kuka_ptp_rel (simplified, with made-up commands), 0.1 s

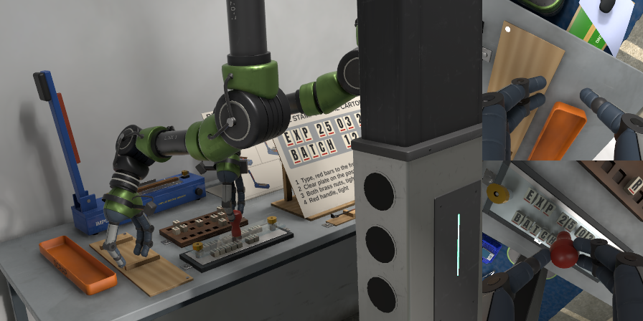R joints -33 12 67 40 -87 76, 403 74 91, 0 0 -100, 67 -75 0, 26, tips 0 -21 145, 12 21 146, -12 23 146. L joints 14 -7 88 -39 -88 -80, 371 364 88, -1 -1 -100, -35 94 0, 40, tips 0 29 146, 12 -27 146, -12 -28 147. Torso joints 841. Base. Camera -720 778 605, 80 -53 -28, -57 -82 -9

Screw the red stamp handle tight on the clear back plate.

R: PTP_REL {A1 -0.08, A2 0.19, A3 0.12, A4 0.01, A5 -0.37, A6 0.05}
R: GRIP(11.0)
L: GRIP(39.8)
